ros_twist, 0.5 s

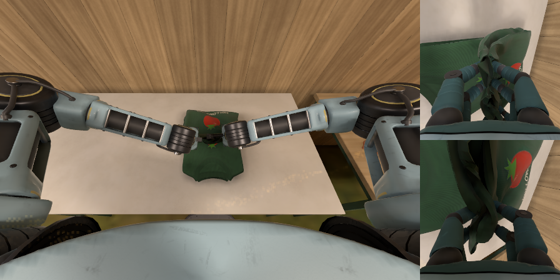R 471 -79 148, 55 0 -84, 84 9 54, 2, tips 20 -11 130, 19 8 131, -19 -1 129, -19 -22 129. L 449 77 158, 55 -1 -84, 83 -8 55, 3, tips 18 6 130, 19 -13 131, -19 -8 131, -19 10 131. Base. Head 0 58. Camera 123 0 667, 53 0 -85, 0 -100 0

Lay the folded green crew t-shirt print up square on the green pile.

right_twist: {linear: {x: -0.046, y: -0.005, z: -0.044}, angular: {x: -0.02, y: -0.05, z: 0.01}}
right_gripper: {position: 0.000}
right_thumb: {thumb_x: 0.000, thumb_y: 0.000, thumb_z: 0.000}
right_index: {index_x: 0.000, index_y: 0.000, index_z: 0.000}
right_middle: {middle_x: 0.000, middle_y: 0.000, middle_z: 0.000}
right_ring: {ring_x: 0.000, ring_y: 0.000, ring_z: 0.000}
left_twist: {linear: {x: -0.052, y: -0.004, z: -0.050}, angular: {x: 0.02, y: -0.06, z: -0.01}}
left_gripper: {position: 0.000}
left_thumb: {thumb_x: 0.000, thumb_y: 0.000, thumb_z: 0.000}
left_index: {index_x: 0.000, index_y: 0.000, index_z: 0.000}
left_middle: {middle_x: 0.000, middle_y: 0.000, middle_z: 0.000}
left_ring: {ring_x: 0.000, ring_y: 0.000, ring_z: 0.000}
cmd_vel: {linear: {x: 0.000, y: 0.000}, angular: {z: 0.000}}
head: {pan: 0.00, tilt: 0.00}
